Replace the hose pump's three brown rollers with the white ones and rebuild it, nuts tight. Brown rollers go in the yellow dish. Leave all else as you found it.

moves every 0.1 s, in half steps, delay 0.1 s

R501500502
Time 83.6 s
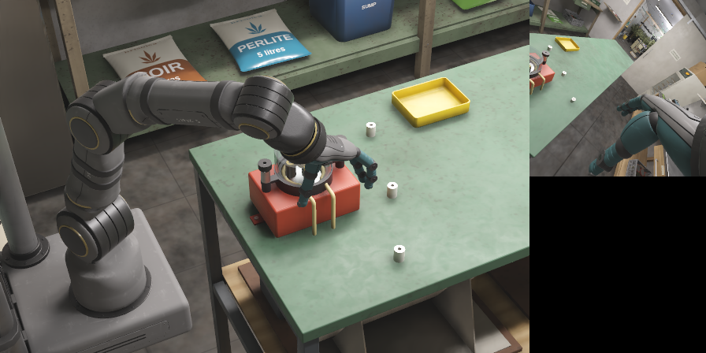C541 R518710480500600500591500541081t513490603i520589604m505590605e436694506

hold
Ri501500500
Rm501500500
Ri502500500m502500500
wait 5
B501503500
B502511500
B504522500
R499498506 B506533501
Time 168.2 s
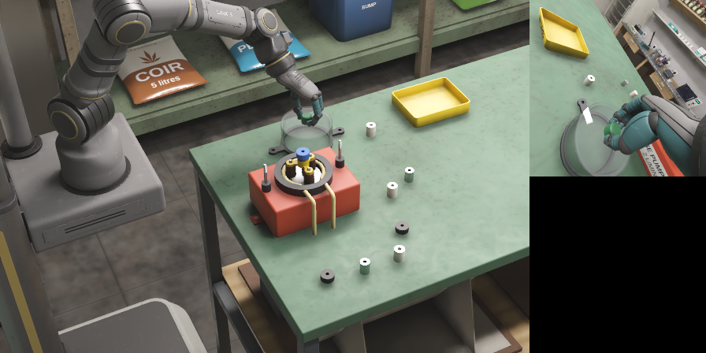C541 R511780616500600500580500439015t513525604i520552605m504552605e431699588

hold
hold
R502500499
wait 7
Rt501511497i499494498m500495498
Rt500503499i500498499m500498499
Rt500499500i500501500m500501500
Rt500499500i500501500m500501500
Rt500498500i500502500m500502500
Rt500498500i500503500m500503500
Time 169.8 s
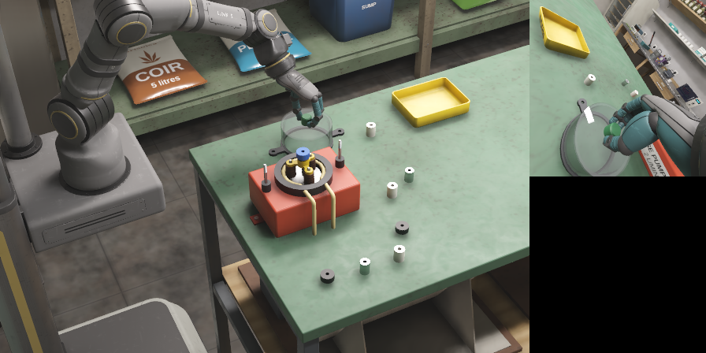C541 R511780616500600500580500439019t512522604i520554605m504554605e431699588

Rt500497500i500504500m500504500
Rt500497500
Rt500497500
hold
R500496500t500499500
R500480500t500501500
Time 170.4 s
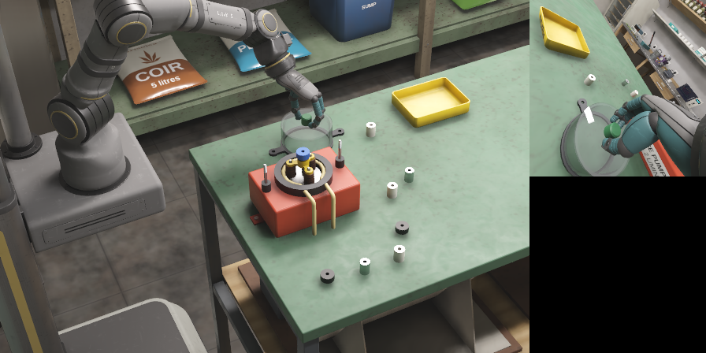C541 R511780616500600500580500439026t512519604i520558605m504557605e431699588

R500460497500502500500t500499500i500503500m500504500
R501436484500508500500
R499422466500514500500m501503500
R497418434500518500500
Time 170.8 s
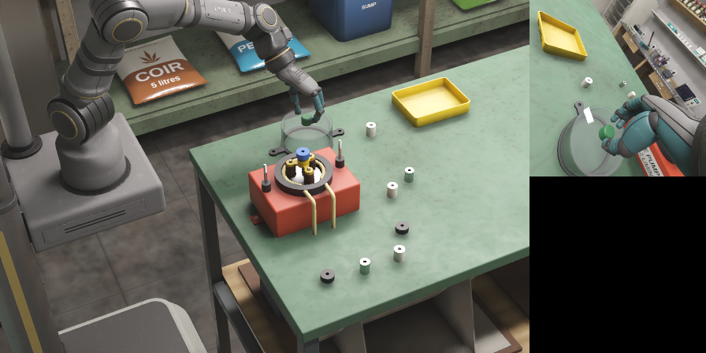C541 R511773615500600500578500438029t512518604i520560605m504560605e427697589

R495420405500520500500i500501500
R493430384498520501500
R492438372498520501500
R493450367498520501500
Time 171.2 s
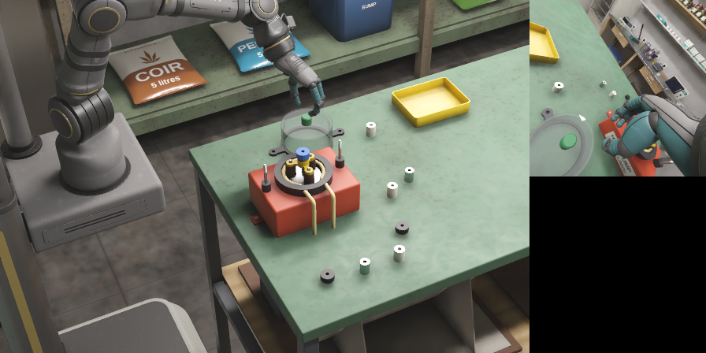C541 R510761600500600500571500430030t512518604i520561605m505561605e417693591

R493460364500522500500
R491474365500522500500e486498488
R493492374500524500500
R494516404500522500500
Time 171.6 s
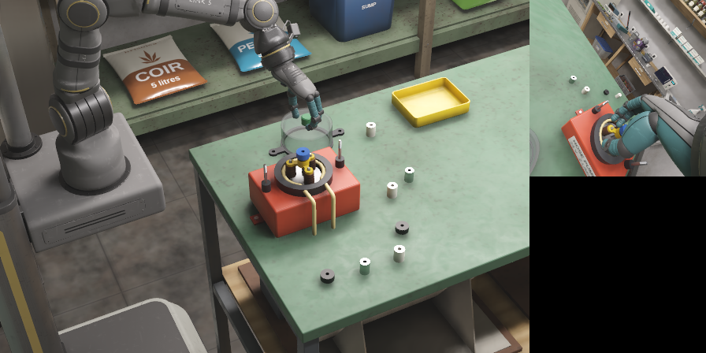C541 R509755578500600500562500422031t512518604i520561605m505561605e414692590

R497538437500518500500
R498548468
R500548487
R500532497
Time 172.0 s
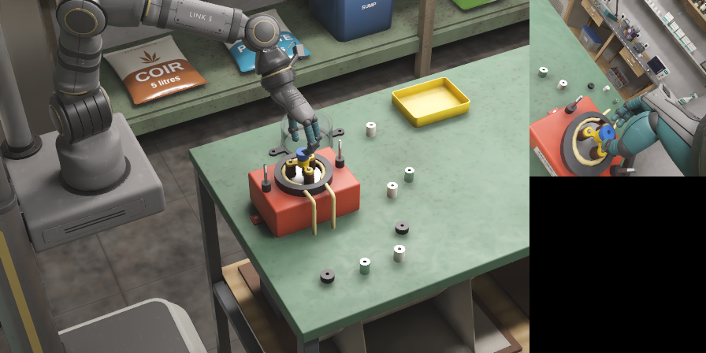C541 R508760568500600501555501416031t512518604i520561605m505561605e416693587

R500518500
hold
Rt501503500i500497500m500497500
Rt501504500i500495500m500495500
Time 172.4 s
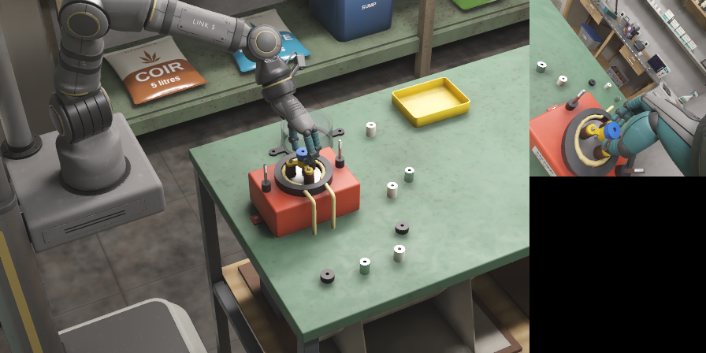C541 R508764568500600500555500416030t512518604i520561605m505560605e417694586

Rm500495500
Rt500504500i500495500m500495500
Ri500495500m500495500
Rt500503500i499500500m500499500
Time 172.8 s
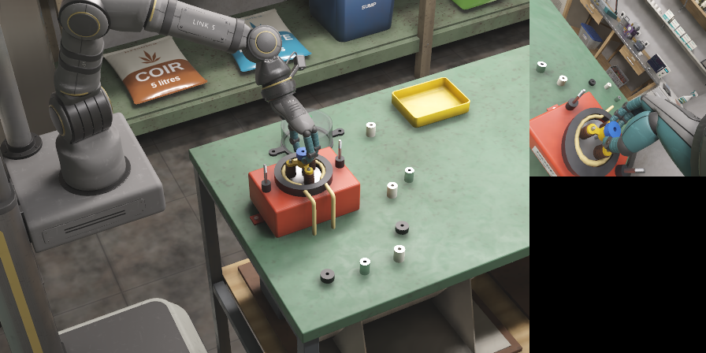C541 R508764568500600500555500416020t513522604i520556606m505555606e417694586

Rt500505499i499497499m500497499
R501500502t501516495i499492497m500492496
Rt503525490i499487495m499487494
Rt503525490i498487496m499487494
Rt503525490i498487496m499486494
hold
R500500500500496500500
R500500500500478500500t504525490
